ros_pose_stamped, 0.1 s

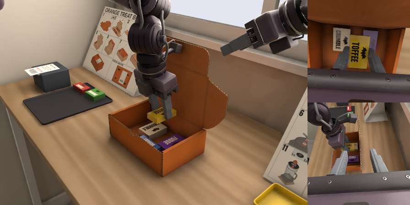R 523 -213 306, -1 82 -58, 100 2 1, 46. L 457 -59 110, 24 1 -97, 2 -100 -1, 39. Base. Camera 38 -542 471, 56 69 -47, 78 -63 0
right_pose: {position: {x: 0.5232, y: -0.2135, z: 0.3061}, orientation: {x: -0.620, y: -0.634, z: -0.326, w: 0.326}}
right_gripper: {position: 0.0464}
left_pose: {position: {x: 0.4570, y: -0.0594, z: 0.1095}, orientation: {x: -0.993, y: -0.009, z: -0.120, w: 0.004}}
left_gripper: {position: 0.0389}
base: {forward: 0.0000, left: 0.0000, turn_left: 0.000}

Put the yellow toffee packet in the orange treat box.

right_pose: {position: {x: 0.5230, y: -0.2137, z: 0.3059}, orientation: {x: -0.621, y: -0.635, z: -0.325, w: 0.325}}
left_pose: {position: {x: 0.4662, y: -0.0908, z: 0.0765}, orientation: {x: -0.992, y: -0.009, z: -0.123, w: 0.002}}
left_gripper: {position: 0.0292}
base: {forward: 0.0000, left: 0.0001, turn_left: 0.000}
